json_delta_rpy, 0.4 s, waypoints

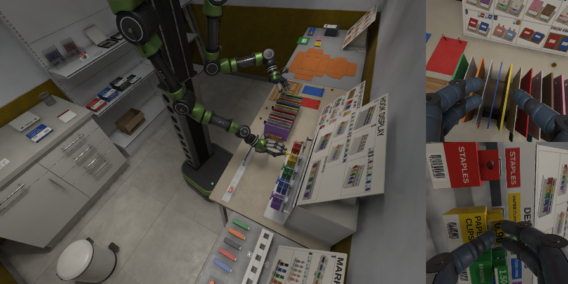R 632 12 153, 98 21 6, -7 0 100, 5, tips 0 -10 145, 12 13 147, -12 12 148. L 429 399 215, 61 22 -77, 34 -94 0, 36, tips 0 27 145, 12 -26 147, -12 -26 147. Base. Camera 825 -608 996, -49 41 -77, 74 66 -12

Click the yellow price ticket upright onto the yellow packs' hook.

{"right": {"position": {"x": 9.4, "y": 1.8, "z": 1.0}, "rotation": {"roll": 0.0, "pitch": 0.1, "yaw": 0.0}, "grip": 0.00, "thumb": {"thumb_x": 0.0, "thumb_y": 26.8, "thumb_z": -16.6}, "index": {"index_x": 0.0, "index_y": -22.9, "index_z": -11.9}, "middle": {"middle_x": 0.0, "middle_y": -24.2, "middle_z": -13.2}}, "left": {"position": {"x": 1.2, "y": -0.1, "z": -0.6}, "rotation": {"roll": 0.0, "pitch": 0.1, "yaw": 0.0}, "grip": 0.29, "thumb": {"thumb_x": 0.0, "thumb_y": 0.3, "thumb_z": -0.1}, "index": {"index_x": 0.0, "index_y": -0.1, "index_z": -0.1}, "middle": {"middle_x": 0.0, "middle_y": 0.1, "middle_z": 0.1}}, "base": {"forward": -0.1, "left": -0.1, "turn_left": 0.0}}
